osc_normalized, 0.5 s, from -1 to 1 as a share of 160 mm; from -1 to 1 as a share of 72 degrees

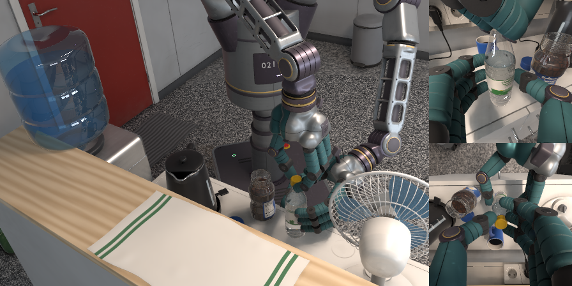R 855 -100 1021, -1 0 -100, 71 70 -1, 18, tips 0 -23 231, 37 10 234, 0 23 234, -37 17 235. L 863 -107 891, 35 -90 -25, -93 -36 0, 52, tips 0 41 231, 37 -38 234, 0 -39 234, -37 -41 234. Camera 1779 -383 1870, -80 5 -60, 15 98 -11

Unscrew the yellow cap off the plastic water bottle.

[0.000, 0.000, 0.000, 0.000, 0.000, 0.000, 1.00, 0.000, 0.078, -0.043, 0.000, -0.048, -0.015, 0.000, -0.052, -0.022, 0.000, -0.055, -0.018, 0.000, 0.000, 0.000, 0.000, 0.000, 0.000, 0.63, 0.000, 0.000, 0.000, 0.000, 0.000, 0.000, 0.000, 0.000, 0.000, 0.000, 0.000, 0.000]
